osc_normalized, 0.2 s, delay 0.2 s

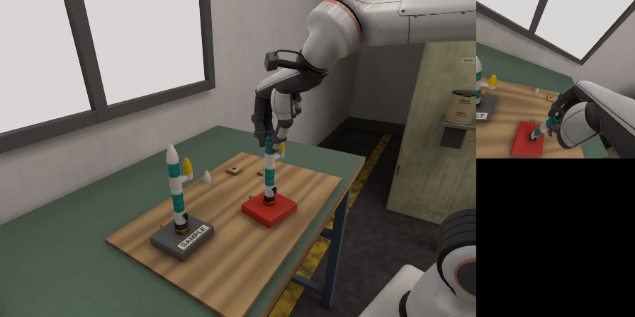R 466 69 1032, 6 1 -100, 97 -25 6, 11, tips 22 52 175, 34 86 178, 7 82 176, -14 61 79, -31 60 72. Camera 34 520 1290, 70 -57 -43, -64 -77 -2

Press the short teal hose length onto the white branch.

[0.000, 0.000, 0.000, 0.000, 0.000, 0.000, 0.84, -0.006, -0.108, 0.038, 0.013, 0.069, 0.019, -0.006, 0.051, 0.019, 0.000, 0.000, 0.000, 0.000, 0.000, 0.000]
